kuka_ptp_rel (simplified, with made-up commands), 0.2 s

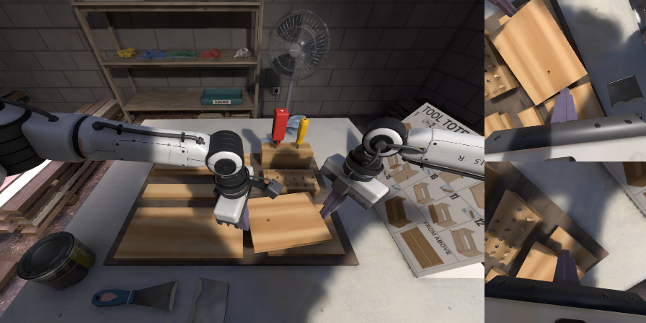R joints 89 56 -99 108 -87 76 108, 431 -231 68, -2 13 -99, -84 -54 -5, 0. L joints 93 18 -103 104 89 -70 -20, 398 -7 68, 3 -14 -99, -96 28 -6, 0. Torso joints 311. Base. Head 0 43. Camera 153 0 525, 73 0 -68, 0 -100 0

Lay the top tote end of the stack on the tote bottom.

R: PTP_REL {A1 -0.58, A2 -8.71, A3 -0.59, A4 -3.03, A5 -0.01, A6 -1.13, A7 -0.67}
L: PTP_REL {A1 0.67, A2 7.94, A3 -2.46, A4 8.75, A5 -3.36, A6 1.02, A7 7.05}
L: GRIP(0.1)
SET_torso({t1 7.6})
